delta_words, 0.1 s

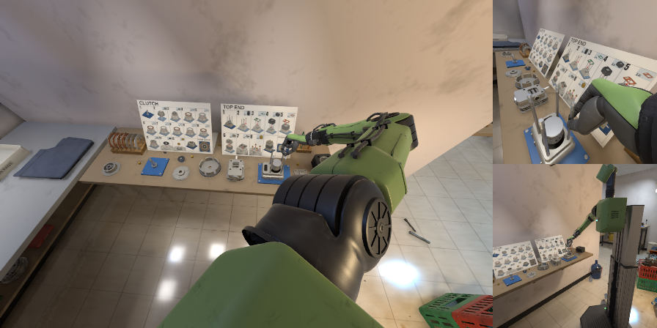R 192 643 535, -41 89 -20, -53 -5 85, 1, tips 15 33 124, 16 54 125, 6 44 64, -10 43 57. Base. Head -49 54. Camera 806, 0 81 58, 100 0 0

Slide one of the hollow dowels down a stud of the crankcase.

R left 1 down 26 away 1 tipaway 0 close 1t501508498i500495498m500500501r500500500 B500500500 E500500
